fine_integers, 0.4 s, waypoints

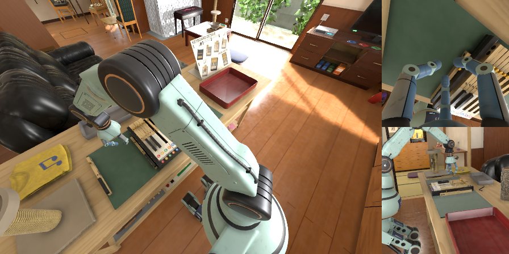R 506 200 102, 5 1 -100, 1 -100 -1, 31, tips 0 -17 147, 23 13 147, -23 13 147. Base. Camera 28 160 673, 41 -40 -82, -70 -71 0
50571,19994,10247,-31323,-168,-838,3107,0,-1720,14689,2292,1327,14670,-2330,1349,14670,0,0,0

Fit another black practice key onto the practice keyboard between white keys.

50146,35685,8534,-31347,-346,-204,3114,0,-1761,14657,2300,1320,14676,-2314,1419,14631,-2,9,0
